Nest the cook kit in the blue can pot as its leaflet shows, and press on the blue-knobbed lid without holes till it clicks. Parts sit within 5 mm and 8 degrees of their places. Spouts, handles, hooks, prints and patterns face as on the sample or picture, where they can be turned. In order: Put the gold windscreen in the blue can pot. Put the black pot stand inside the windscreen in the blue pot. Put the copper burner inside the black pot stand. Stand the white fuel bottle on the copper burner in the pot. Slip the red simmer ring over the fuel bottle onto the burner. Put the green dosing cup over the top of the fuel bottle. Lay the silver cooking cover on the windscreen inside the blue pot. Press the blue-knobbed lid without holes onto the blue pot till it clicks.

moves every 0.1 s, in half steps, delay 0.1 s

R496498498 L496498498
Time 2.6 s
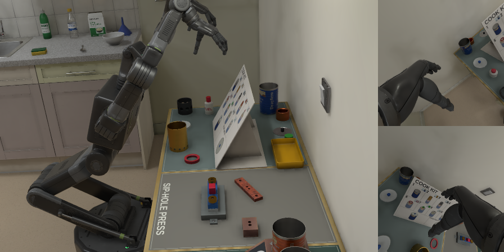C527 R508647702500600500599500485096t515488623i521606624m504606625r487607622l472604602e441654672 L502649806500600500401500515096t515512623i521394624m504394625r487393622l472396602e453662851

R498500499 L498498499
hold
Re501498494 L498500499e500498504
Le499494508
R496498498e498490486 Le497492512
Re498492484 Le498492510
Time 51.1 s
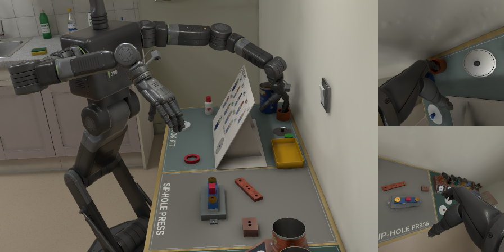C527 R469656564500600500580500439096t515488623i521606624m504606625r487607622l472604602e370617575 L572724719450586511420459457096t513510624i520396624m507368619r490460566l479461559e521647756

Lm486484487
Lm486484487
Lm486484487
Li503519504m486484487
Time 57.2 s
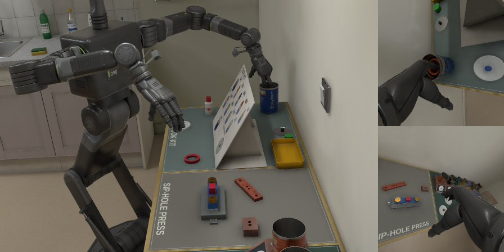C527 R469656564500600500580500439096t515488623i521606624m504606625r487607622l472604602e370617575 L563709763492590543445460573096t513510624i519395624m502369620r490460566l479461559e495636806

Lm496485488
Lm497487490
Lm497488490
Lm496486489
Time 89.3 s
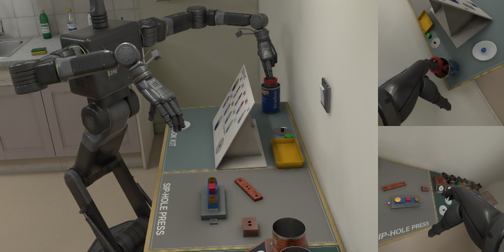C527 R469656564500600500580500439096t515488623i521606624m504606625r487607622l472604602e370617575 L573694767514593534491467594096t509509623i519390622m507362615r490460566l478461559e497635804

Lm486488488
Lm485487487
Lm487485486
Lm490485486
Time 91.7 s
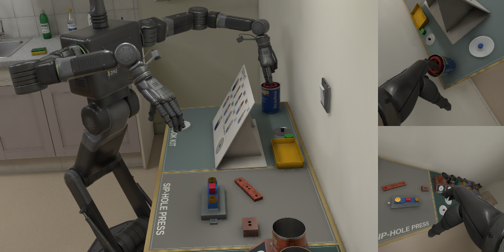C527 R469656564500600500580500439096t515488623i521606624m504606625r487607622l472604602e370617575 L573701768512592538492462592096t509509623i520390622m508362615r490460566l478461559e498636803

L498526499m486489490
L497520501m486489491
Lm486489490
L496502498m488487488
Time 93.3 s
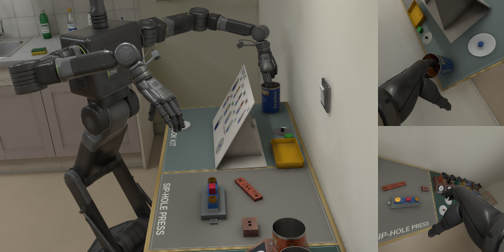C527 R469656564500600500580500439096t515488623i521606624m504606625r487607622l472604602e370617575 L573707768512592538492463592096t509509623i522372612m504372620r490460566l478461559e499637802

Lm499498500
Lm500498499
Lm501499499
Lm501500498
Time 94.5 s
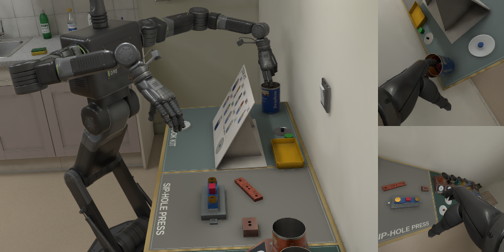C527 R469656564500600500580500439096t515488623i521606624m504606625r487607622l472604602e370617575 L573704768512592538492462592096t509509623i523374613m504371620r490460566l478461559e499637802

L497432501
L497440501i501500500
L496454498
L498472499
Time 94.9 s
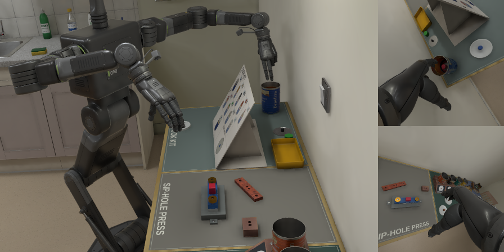C527 R469656564500600500580500439096t515488623i521606624m504606625r487607622l472604602e370617575 L573691768513592538492463592096t509509623i523373613m504371620r490460566l478461559e498635803

L498486499
hold
hold
Lt506500500i494514508m499528506
Lt506503500i491518510m500573488
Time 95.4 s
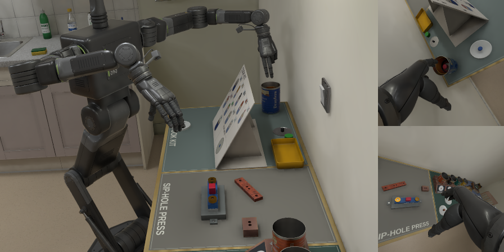C527 R469656564500600500580500439096t515488623i521606624m504606625r487607622l472604602e370617575 L573689768512592538492462592096t509509623i524373613m504371620r490460566l478461559e498635803

Lm502577455
Li497510504m503549453
hold
Lm500502493
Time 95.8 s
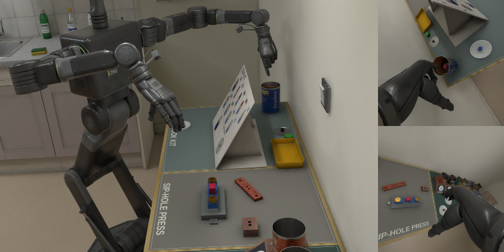C527 R469656564500600500580500439096t515488623i521606624m504606625r487607622l472604602e370617575 L573689768512592538492462592074t515512623i515391623m506454584r490460566l478461559e498635803

Lm500501495
hold
hold
hold
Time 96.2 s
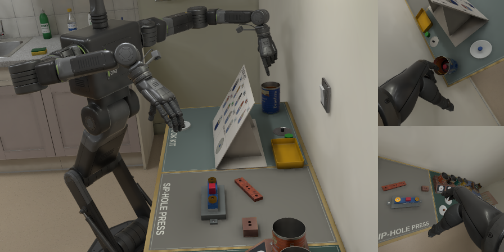C527 R469656564500600500580500439096t515488623i521606624m504606625r487607622l472604602e370617575 L573689768512592538492462592072t515512623i515394623m506456576r490460566l478461559e498635803

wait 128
L498500490497502497500t500491501i500512502
L500504480492502494500t500485501i500517502
L501508470484504491500t500485501i500516501
L500512465477504488500t500488500i500513500
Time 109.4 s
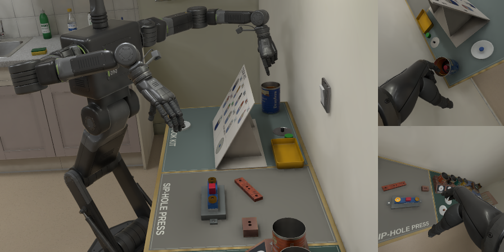C527 R469656564500600500580500439096t515488623i521606624m504606625r487607622l472604602e370617575 L573690766514592536492465593057t515503624i515405625m506457574r490460566l478461559e498635803

L498514460472504483500t500488500i500512500
L499514458469504482500t500487500i500511500
L499512458469506482500t500489499i500510499m500500499l501500500
L502512461472504483500t500501500i500501500m500499500
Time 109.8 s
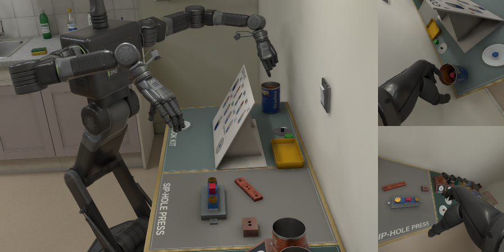C527 R469656564500600500580500439096t515488623i521606624m504606625r487607622l472604602e370617575 L574693758525595519492482598033t515487624i515421625m506457574r490460566l478461559e494635806

L502510466480504487500t500499500i499500500m500500501
L501508474484502491500t501491499i501510499m500500499
Lt502475495i503525494m500500497r500500497l500500498
L498500495t500499500i500499500m499500500r500500501l500501500
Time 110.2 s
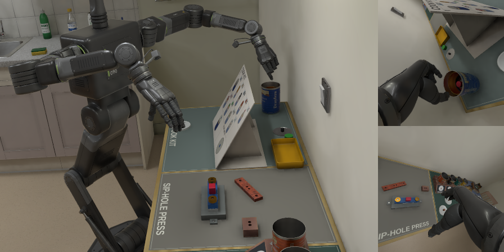C527 R469656564500600500580500439096t515488623i521606624m504606625r487607622l472604602e370617575 L575695751534594504494498600025t515482624i515427625m506456574r490460566l479460559e493634808

Lt499508501i499489502m500500502r500500501
Li498485503m500500502
Ll500500501
B500500496
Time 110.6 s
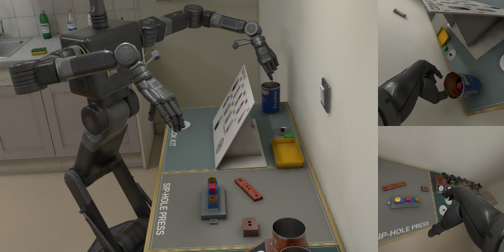C527 R469656564500600500580500439096t515488623i521606624m504606625r487607622l472604602e370617575 L575696750534594503494499600024t515480624i515426625m506456574r490460566l479461559e493634808

B499501486
B497503471
B496504456
B495505443
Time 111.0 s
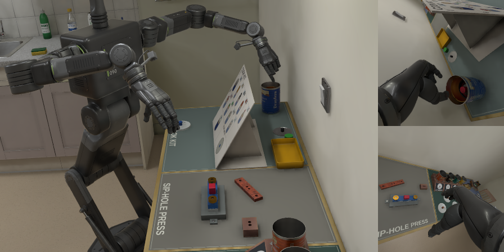C527 R463656562500600500577500436096t515488623i521606624m504606625r487607622l472604602e365617578 L577696744534594501498499600026t515482624i515425625m506456574r490460566l479461560e497634805

B494506434
B494506430
B494506428
B494506431
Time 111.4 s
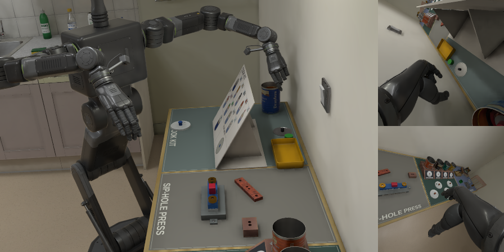C527 R436656557500600500564500423096t515488623i521606624m504606625r487607622l472604602e342617591 L581696714534594495517499599026t515482624i515425625m506456574r490460566l479461560e515634789

B495506437
B496505446
B496504458
B497502473
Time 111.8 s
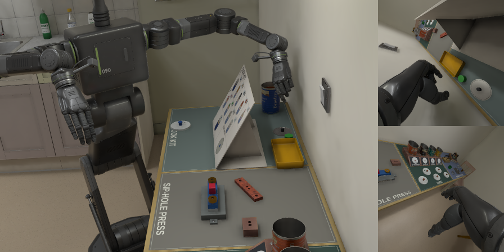C527 R407656557501600500548500412096t515488623i521606624m504606625r487607622l472604602e322617608 L580696684532594489535499594026t515482624i515425625m506456574r490460566l479461560e529634770

B499501488
hold
hold
hold
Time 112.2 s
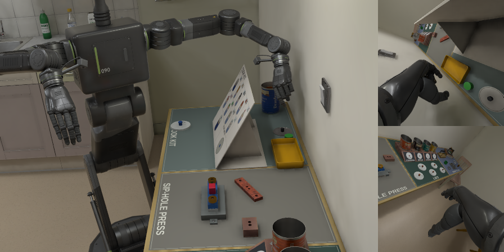C527 R400656558501600500543500410096t515488623i521606624m504606625r487607622l472604602e317617613 L579695676532594487540499592026t515482624i515425625m506456574r490460566l479461560e532634764

hold
hold
L497510501
L500524500
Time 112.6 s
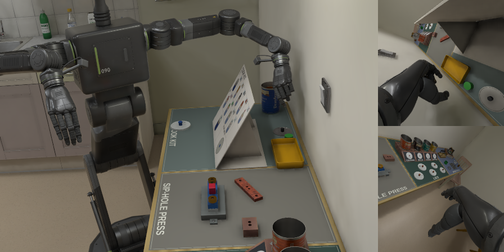C527 R400656558500600500543500410096t515488623i521606624m504606625r487607622l472604602e317617613 L579696676532594487540499592026t515482624i515425625m506456574r490460566l479461560e532634764

L503546497
L506560496
L505572498
L505574498
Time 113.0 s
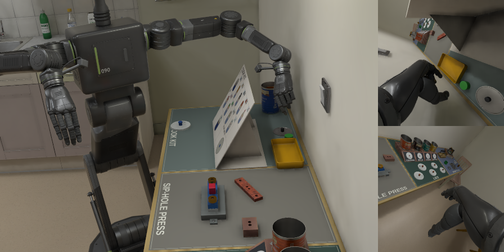C527 R400656558500600500543500410096t515488623i521606624m504606625r487607622l472604602e317617613 L580706675531594487540499592026t515482624i515425625m506456574r490460566l479461560e533636762

L505574498
L505568498498500499500
L503554497
L503538499
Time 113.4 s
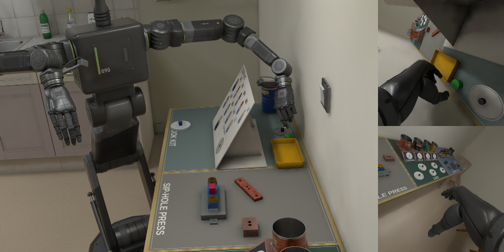C527 R400656558500600500543500410096t515488623i521606624m504606625r487607622l472604602e317617613 L582720675531594486540500592026t515482624i515425625m506456574r490460566l479461560e535640757

L500518500
hold
hold
hold
L498504504499506497500
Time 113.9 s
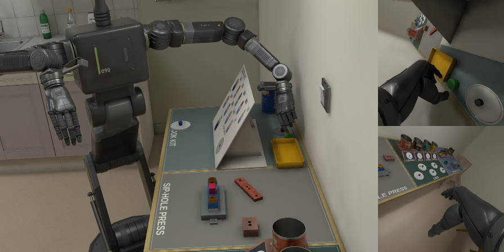C527 R400656558500600500543500410096t515488623i521606624m504606625r487607622l472604602e317617613 L582724675531594486540500592026t515482624i515425625m506456574r490460566l479461560e535642754

L498512504496512494500
L498520505495518491500
L498522505494520489500
L496524505495516491500
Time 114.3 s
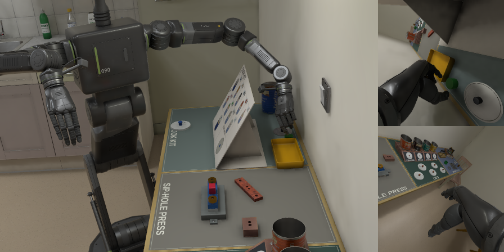C527 R400656558500600500543500410096t515488623i521606624m504606625r487607622l472604602e317617613 L582727675533593482546500589026t515482624i515425625m506456574r490460566l479461560e535643754

L497522503
L498518499
L498516499
hold
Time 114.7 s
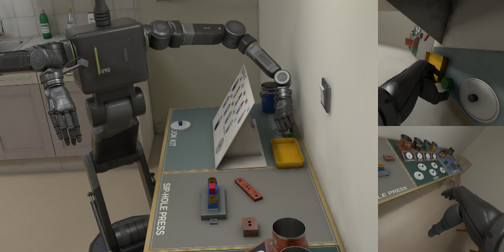C527 R400656558500600500543500410096t515488623i521606624m504606625r487607622l472604602e317617613 L582731676535591478552500585026t515482624i515425625m506456574r490460566l479461560e535646752

hold
hold
Lt500497500i500503500
Lt500492500i500505500
Lt500494500i500505500
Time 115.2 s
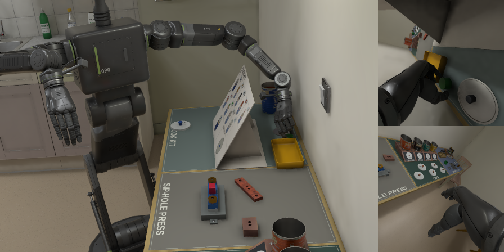C527 R400656558500600500543500410096t515488623i521606624m504606625r487607622l472604602e317617613 L582733675536591478552500585024t515480624i515426625m506456574r490460566l479461560e535647752

Li500505500
Lt500501500i500502500
Lt500496500i500505499m500500499r500500499l500500499
Lt501491498i501509498m500500497r500500497l501500497
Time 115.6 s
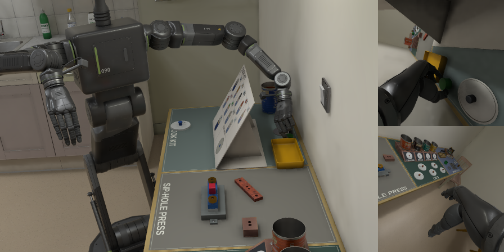C527 R400656558500600500543500410096t515488623i521606624m504606625r487607622l472604602e317617613 L582733675535591478552500585019t515477624i515429626m506457574r490460566l479461560e535646752

Lt501488498i501510498
Li501510498m500500497r500500497l501499497
Lt501489498i501511498m500500497r500500497l501500497
Li501512497m500500497r500500497l500500498
Lm500500497r500500497l500500498
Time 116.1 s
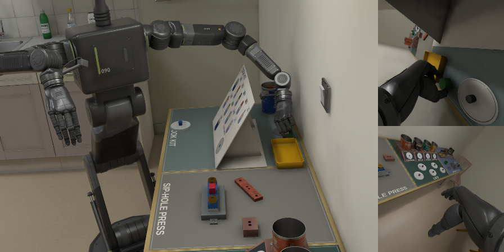C527 R400656558500600500543500410096t515488623i521606624m504606625r487607622l472604602e317617613 L582733675535591478552500585017t515475624i515431625m506456570r490460562l479461556e535646752

hold
Lt501488497m500500497r500499497l500499498
L497490501
L497478501i502510498m500500497l500499498
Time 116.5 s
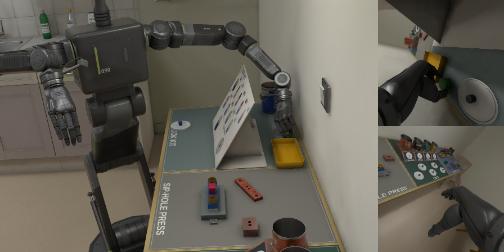C527 R400656558500600500543500410096t515488623i521606624m504606625r487607622l472604602e317617613 L582733675535591478552500585017t515476624i515431625m506456567r491460559l479460553e535646752

L499458502t501489498r499499499
L498440504
L496422514501498498500m500499499r499499499l500499499
L494408528500494500500
